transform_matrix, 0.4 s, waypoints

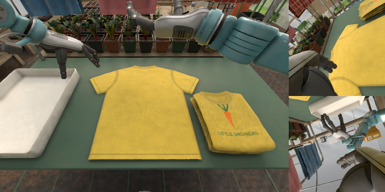R 570 -24 354, 85 38 36, -31 92 -25, 96, tips 15 -12 123, 21 106 124, 4 106 125. L 549 224 163, 0 0 -100, -58 81 0, 96, tips 15 12 123, 21 -106 124, 4 -106 125. Base. Head 0 50. Camera 198 0 436, 64 0 -77, 0 -100 0
right matrix: 0.427 -0.306 0.851 0.570 -0.098 0.920 0.380 -0.024 -0.899 -0.246 0.363 0.354; gripper: 0.096; thumb: 0.015 -0.012 0.123; index: 0.021 0.106 0.124; middle: 0.004 0.106 0.125
left matrix: -0.814 -0.581 -0.001 0.549 -0.581 0.814 0.003 0.224 -0.001 0.003 -1.000 0.163; gripper: 0.096; thumb: 0.015 0.012 0.123; index: 0.021 -0.106 0.124; middle: 0.004 -0.106 0.125
base: 0.000 0.000 0.000
head: 0.000 0.874

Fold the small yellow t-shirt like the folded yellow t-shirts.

right matrix: -0.353 -0.196 0.915 0.567 0.079 0.968 0.238 -0.024 -0.932 0.157 -0.327 0.271
left matrix: -0.814 -0.581 -0.002 0.549 -0.581 0.814 0.003 0.224 0.000 0.003 -1.000 0.163
head: 0.000 0.872
